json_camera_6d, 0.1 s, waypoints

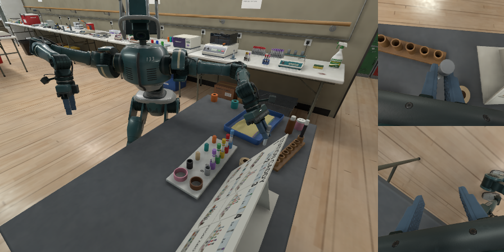R -544 -75 872, -3 92 39, -26 -38 89, 60. L 325 38 790, 45 89 4, -71 39 -59, 12. Base. Camera 1333, 1 -84 -55
{"right": {"position": [-0.544, -0.075, 0.872], "rotation": [-0.966, 0.075, -0.246, -0.256, -0.383, 0.888], "gripper": 0.060}, "left": {"position": [0.325, 0.038, 0.790], "rotation": [0.538, -0.234, -0.810, -0.714, 0.385, -0.585], "gripper": 0.012}, "base": [0.000, 0.000, 0.000]}

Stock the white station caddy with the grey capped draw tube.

{"right": {"position": [-0.543, -0.075, 0.872], "rotation": [-0.968, 0.069, -0.239, -0.247, -0.384, 0.890], "gripper": 0.060}, "left": {"position": [0.277, 0.053, 0.764], "rotation": [0.548, -0.238, -0.802, -0.702, 0.389, -0.596], "gripper": 0.010}, "base": [0.000, 0.000, 0.000]}
